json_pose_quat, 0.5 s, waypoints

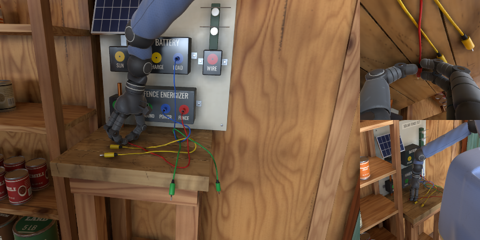R 742 88 777, -10 22 -97, -97 20 14, 5, tips 0 -16 159, 15 9 160, -15 12 161. Camera 160 -465 1093, 83 48 -29, 50 -86 2
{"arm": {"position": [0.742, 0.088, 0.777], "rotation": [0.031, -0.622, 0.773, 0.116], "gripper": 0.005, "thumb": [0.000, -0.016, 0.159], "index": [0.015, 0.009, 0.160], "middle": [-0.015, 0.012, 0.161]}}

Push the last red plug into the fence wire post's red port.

{"arm": {"position": [0.740, 0.068, 0.859], "rotation": [0.048, -0.562, 0.820, 0.100], "gripper": 0.000, "thumb": [0.000, -0.005, 0.152], "index": [0.015, 0.001, 0.156], "middle": [-0.015, 0.002, 0.155]}}
